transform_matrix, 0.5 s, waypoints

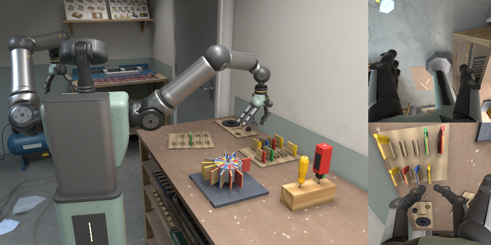R 219 -766 169, 1 -2 -100, -24 97 -3, 15, tips 0 -17 145, 23 103 129, 0 16 147, -23 103 129. L 606 236 278, 0 0 -100, 0 -100 0, 126, tips 0 76 145, 23 -74 147, 0 -74 147, -23 -74 147. Base. Camera -1081 -231 678, 93 -12 -35, -13 -99 -1
right matrix: -0.971 -0.240 0.009 0.219 -0.241 0.970 -0.024 -0.766 -0.003 -0.026 -1.000 0.169; gripper: 0.015; thumb: 0.000 -0.017 0.145; index: 0.023 0.103 0.129; middle: 0.000 0.016 0.147; ring: -0.023 0.103 0.129
left matrix: 1.000 -0.001 0.003 0.606 -0.001 -1.000 0.001 0.236 0.003 -0.001 -1.000 0.278; gripper: 0.126; thumb: 0.000 0.076 0.145; index: 0.023 -0.074 0.147; middle: 0.000 -0.074 0.147; ring: -0.023 -0.074 0.147
base: 0.000 0.000 0.000

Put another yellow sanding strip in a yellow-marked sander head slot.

right matrix: -0.968 -0.249 0.011 0.186 -0.250 0.968 -0.031 -0.904 -0.003 -0.033 -0.999 0.130; gripper: 0.016; thumb: 0.000 -0.018 0.145; index: 0.023 0.103 0.128; middle: 0.000 0.017 0.147; ring: -0.023 0.103 0.128
left matrix: 1.000 -0.001 0.002 0.606 -0.001 -1.000 0.001 0.236 0.002 -0.001 -1.000 0.278
